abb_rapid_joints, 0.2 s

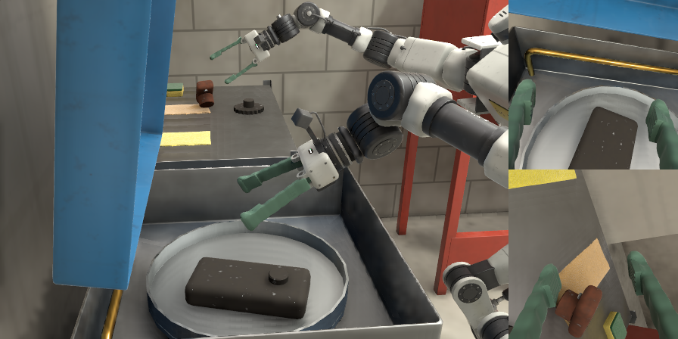R joints 127 66 -57 64 -55 -6 -2, 845 -676 269, 86 3 -50, 50 -18 85, 77. L joints 142 40 -84 105 -69 -41 144, 823 245 246, 87 -2 -50, -2 -100 0, 124. Torso joints 188. Camera 875 1054 671, -7 -91 -41, -100 8 -1
T_ROB_R: MoveAbsJ [126.7,66.3,-57.0,63.7,-55.2,-5.5,-1.9], vmax, fine, tool0;
T_ROB_R: g_MoveTo 76.6;
T_ROB_L: MoveAbsJ [142.0,40.2,-84.3,105.1,-68.7,-41.4,143.8], vmax, fine, tool0;
T_ROB_L: g_MoveTo 124.0;
Set_torso [188.0];

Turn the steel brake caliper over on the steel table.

T_ROB_R: MoveAbsJ [119.0,69.7,-54.7,70.6,-46.0,-11.0,8.5], vmax, fine, tool0;
